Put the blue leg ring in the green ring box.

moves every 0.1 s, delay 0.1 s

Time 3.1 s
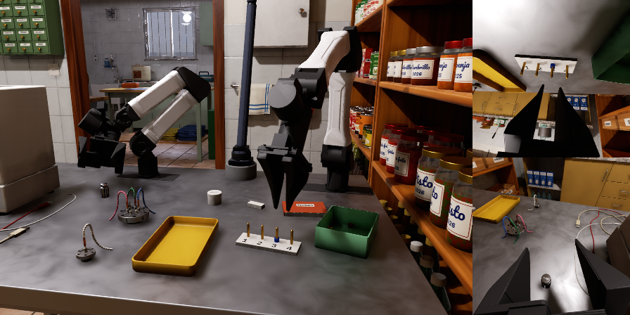C514 R411556482505534406404476486075 L527571417469582451585501447024

L502503500
L496512495502501499500
L491523489504501500500
L489533487506502500500
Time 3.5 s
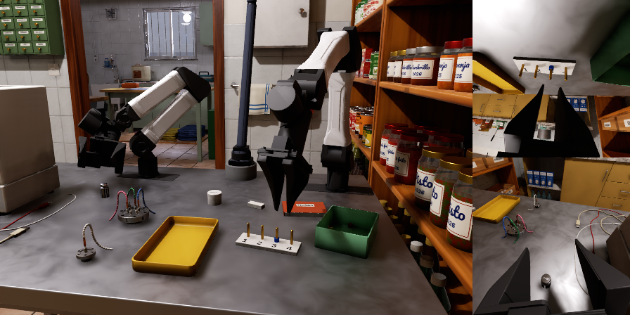C514 R411556482505534406404476486075 L527574416471584454585500447024

L488536486506502500500
L491530488
L493521490502501501500
hold
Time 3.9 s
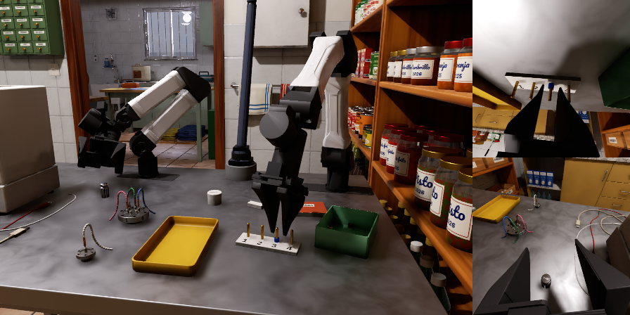C514 R411556482505534406404476486075 L525584414472587460584503447024

L495504494
hold
L497501496499501501500
hold
hold
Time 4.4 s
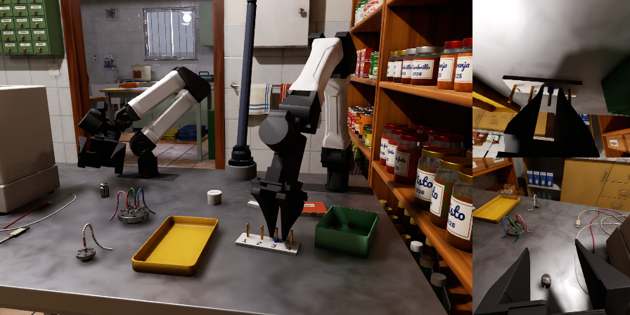C514 R411556482505534406404476486075 L524585413472587460584503447024

L497501497499501501484
hold
hold
hold
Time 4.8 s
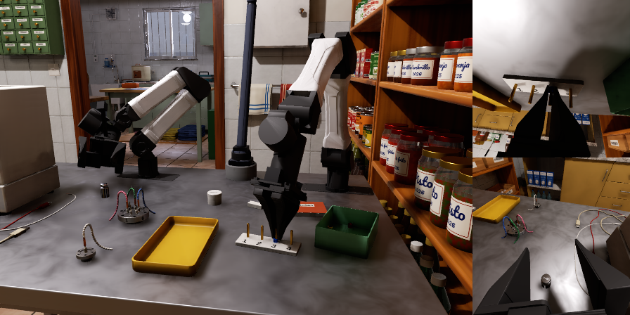C514 R411556482505534406404476486075 L524585413471587460584503446009

hold
L499501498500501500497
L499501498500501500505
hold
